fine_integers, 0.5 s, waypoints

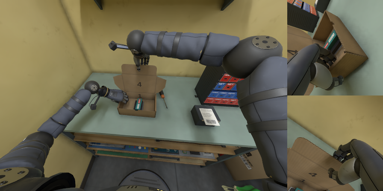R 629 94 284, 16 0 -99, 99 2 16, 21, tips 16 32 123, 21 66 125, 4 69 125, -12 71 122, -28 73 110. L 545 216 53, 38 -5 -92, -1 100 -5, 32, tips 15 -24 125, 21 -70 125, 4 -70 125, -12 -71 121, -27 -73 109. Base. Head 7 46. Camera 130 10 571, 69 8 -72, 12 -99 0
62886,9379,28445,21215,21542,1700,2079,1570,3150,12273,2114,6570,12463,450,6889,12453,-1249,7145,12192,-2785,7298,10955,54468,21602,5280,-305,27520,-713,3164,1512,-2371,12460,2095,-7036,12522,421,-7034,12514,-1240,-7064,12140,-2749,-7322,10944,0,0,0,1197,7999

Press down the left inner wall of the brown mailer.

62947,9395,28398,21220,21545,1691,1377,1496,3326,12448,2115,5902,12561,426,6119,12538,-1250,6089,12197,-2795,6308,10958,54512,21637,5272,-311,27520,-706,342,1610,-4178,12181,2097,-5876,12446,419,-6038,12441,-1244,-5767,12152,-2773,-6024,10957,1,0,4,1202,7998
